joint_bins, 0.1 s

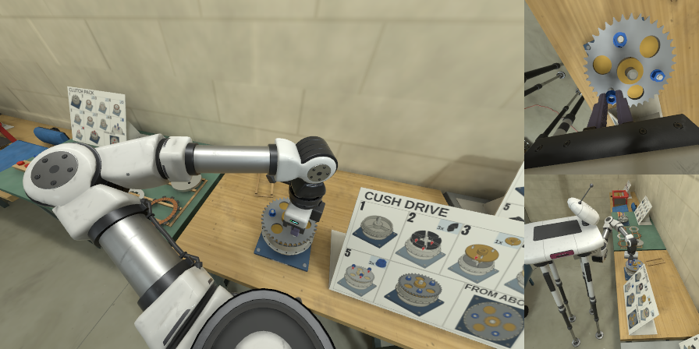R joints -59 109 69 143 62 87 -150, 495 -86 1005, 0 0 -100, 90 -44 0, 16. Torso joints 620. Base. Camera 253 1 1417, 73 1 -68, 1 -100 0

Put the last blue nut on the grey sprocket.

128 128 130 129 129 127 127 0 128 128 128 128
